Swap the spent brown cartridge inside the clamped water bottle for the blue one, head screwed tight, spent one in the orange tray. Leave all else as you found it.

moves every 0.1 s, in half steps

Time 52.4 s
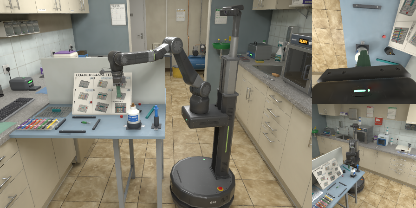C522 R443617575500600500491500600000e525547616

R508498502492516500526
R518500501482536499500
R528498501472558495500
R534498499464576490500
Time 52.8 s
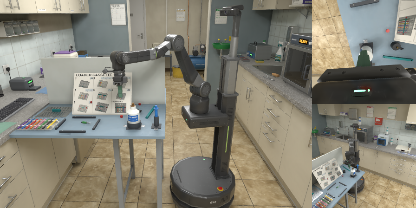C522 R446617574500599488516512598000e529543620

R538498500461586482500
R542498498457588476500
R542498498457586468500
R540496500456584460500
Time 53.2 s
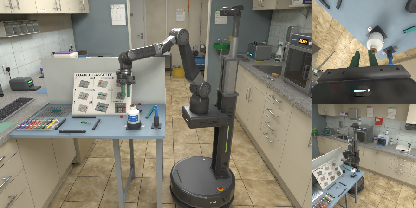C522 R454617573499591458574529561026e538535631

R540496500456580454500
R538496500458572452500
R532504497466556456500
R522516497475538467500
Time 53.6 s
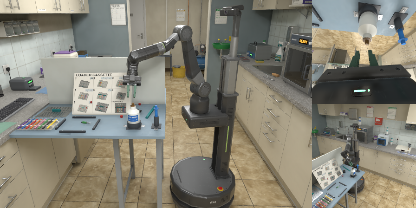C522 R461617573498576435599512510026e543531638

R512530495487518481500
R506538492496506494500
R502538490
R502532492500498500481
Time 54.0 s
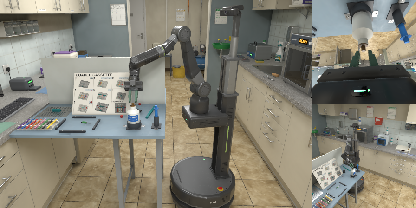C522 R463625571498571429600500497026e540532637

R502518498
hold
R502498502
hold
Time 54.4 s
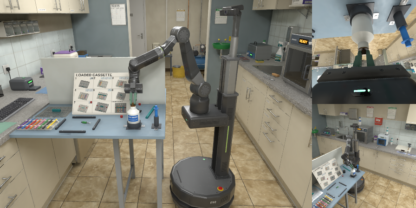C522 R463627570499571429600500498012e538533636

hold
R502478502500500500494
R502452502
R504426502
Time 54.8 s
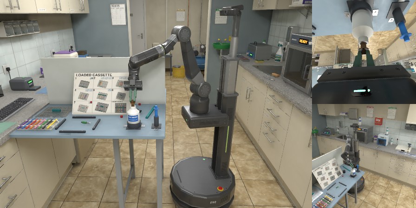C522 R463621571499571429600500498012e540532637

R504408500
R502394500
R502392502
R502392506500504498500
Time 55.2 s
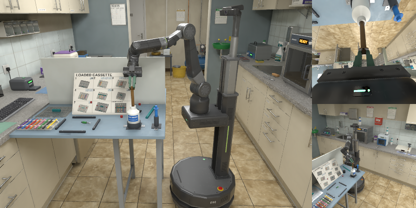C522 R463599571498571430600500497012e548529641

R503394514500512492500
R508402540503530478500
R513416569506552464500
R516422589506570454500
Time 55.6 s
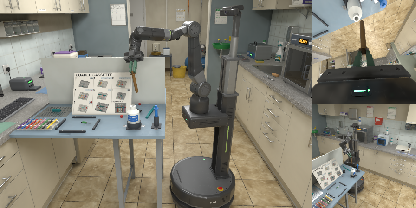C522 R464581579494573432596485475012e557526646

R520426597504578450500
R518428599502582450500
R518428599500584452500
R518428601496586454500
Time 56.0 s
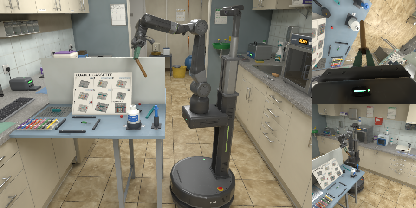C522 R468565600483579441553457427012e570523653

R518428603494588456500
R516432605492588458500
R513440609490586462500
R511452617485584465500
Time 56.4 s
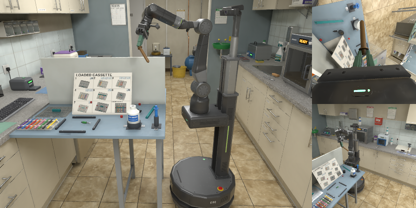C522 R471550623472582450484445418012e579523656

R507466622483580469500
R503480626485574473500
R501490628485570477500
R499496628483566481500
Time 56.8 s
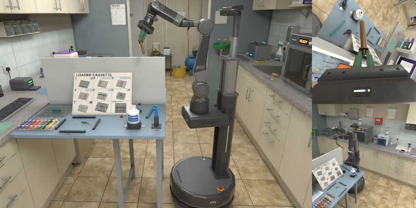C522 R473544653462583459430445455012e582523657

R501500628481564481500
R498502630481564483500
R496502630481564485500
R497504628479562485500
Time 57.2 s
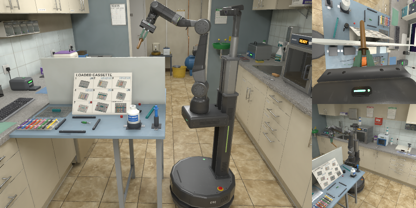C522 R473544678455582465413450495012e579523657

R495510628477562487500
R489530622474564489500
R481550611474562491500
R470578589476554493500
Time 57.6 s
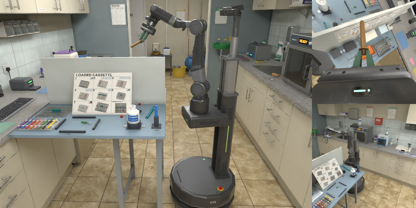C522 R470552706447580473421464549012e572523662

R461600564480546495500
R458612542484538495500
R459618526486530497500
R457620520486526497500
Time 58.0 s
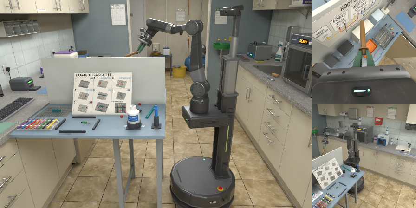C522 R461576715443579478436474572012e566524666

R457620518486526497500
R457620518486528499500
R457620516486528499500
R457620516486526499500
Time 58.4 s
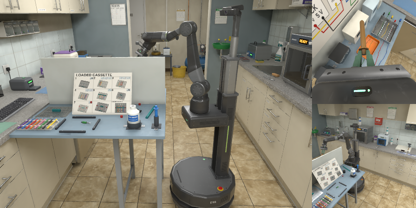C522 R452601719440578481452484586012e556526672

R457620516486526499500
R459618518486526499500
R461616518486524501500
R463610516488522501500
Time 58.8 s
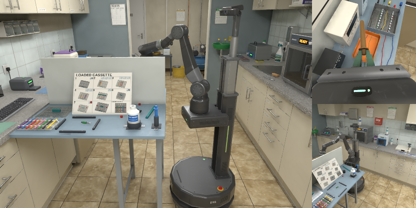C522 R443627724437576484469494595012e543532680

R467598515488522499500
R476574509490516500500
R486548505494510502500
R496522502498506502500
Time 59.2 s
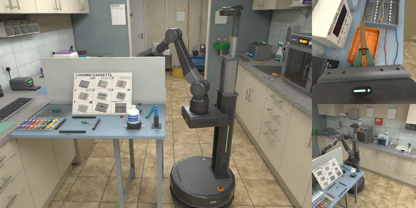C522 R438641726435575486479500598012e532538686

hold
hold
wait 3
R502498496
R502498494
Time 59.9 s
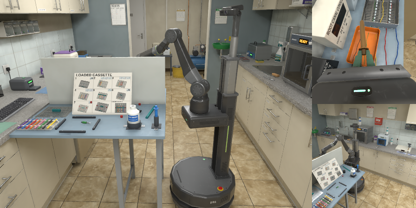C522 R438641726435575486479500598012e532539686

hold
hold
hold
R500518498
R500538496
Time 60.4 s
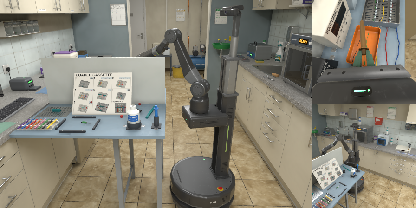C522 R437644725435575486479500598012e531539686

R498556496
R498560498
R500556498
R502546500
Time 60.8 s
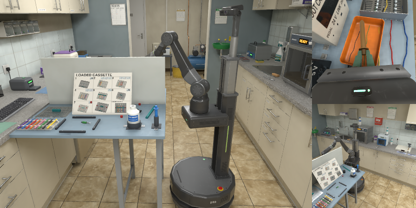C522 R437657725435575486479500598012e525544690

R504534498
R504522498
R502510498
hold
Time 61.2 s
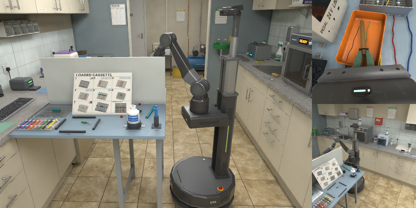C522 R437661725435575486479500598012e523546692

hold
R502500498500500500513
hold
hold
hold
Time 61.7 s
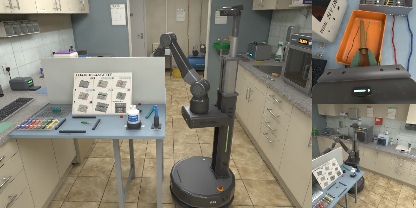C522 R437661725435575486479500598025e522547692

hold
hold
hold
hold
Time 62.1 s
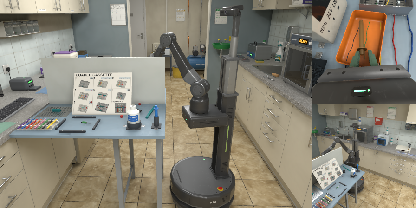C522 R437661725435575486479500598025e522547692

R502476498
R502450498
R506422494506494500500
R513402489514488499500
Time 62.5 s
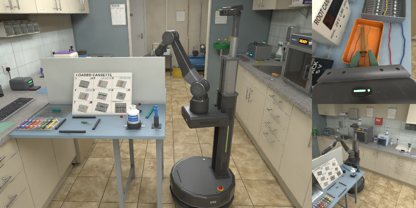C522 R438649725435575486476497597025e527542689

R523390475528472499500
R534386461542456500500
R540386456548446498500
R540388454548444498500
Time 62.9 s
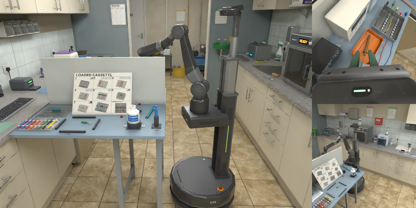C522 R445625717440579490447470579025e542531676

R540390454548442498500
R542388454548442496500
R542388454546442496500
R540388454544440494500
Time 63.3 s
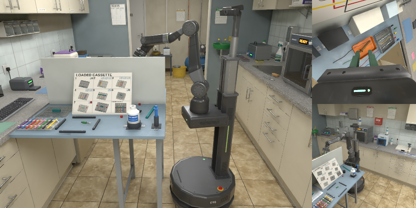C522 R453601707446584494420451534025e560525665

R540388456544440494500
R540388454542438494500
R540390452542436492500
R540392448542436492500
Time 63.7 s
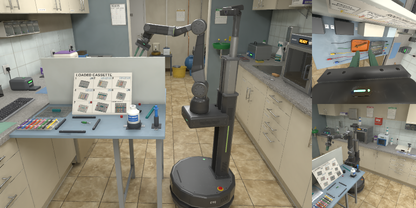C522 R462576697452588498414453478025e573523659

R541404434540430492500
R542420416540426490500
R540446398538424490500
R539468384534424489500
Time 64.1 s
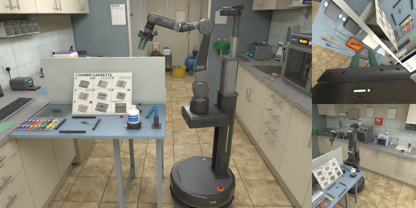C522 R471561678458591501440473425025e583523656

R535486377532426489500
R531502375530428491500
R531516375526426489500
R531526377525424487500
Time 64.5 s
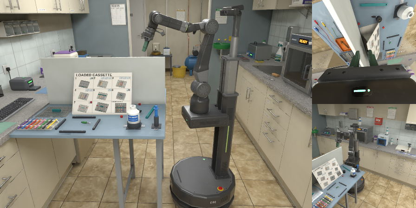C522 R478561655464593502481494402025e589523659

R527542379525424487500
R527554383523424487500
R525566387521424485500
R523574393519426485500
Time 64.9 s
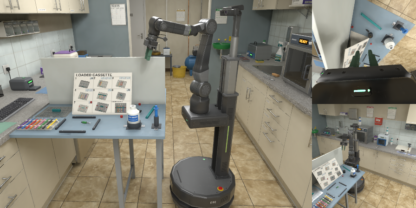C522 R484574627474596501543513411025e586523660

R523580395517426485500
R523580395515424485500
R525578395513424485500
R525578395511424484500
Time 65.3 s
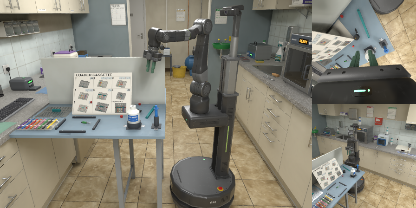C522 R489590605484599501585515450025e578523655

R525580395509424484500
R523580395507424486500
R523578395505424486500
R524576399503426484500
